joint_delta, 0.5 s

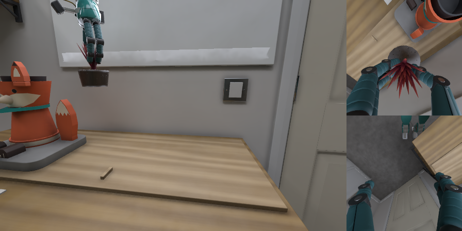R joints 127 58 -73 85 -58 111 152, 418 -135 407, 0 0 -100, 0 100 0, 126, tips 0 -75 146, 12 74 147, -12 74 147. L joints 82 107 -60 78 -75 106 80, 353 596 282, -1 0 -100, 8 100 0, 20, tips 0 20 145, 12 -17 146, -12 -17 146. Torso joints 479. Base. Head 46 13. Camera 173 67 225, 68 70 -22, 72 -70 0

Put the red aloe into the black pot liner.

R500500500501500500500500 L487587512376477562674485t500490497i500508497m500508497 B500500500 E499500
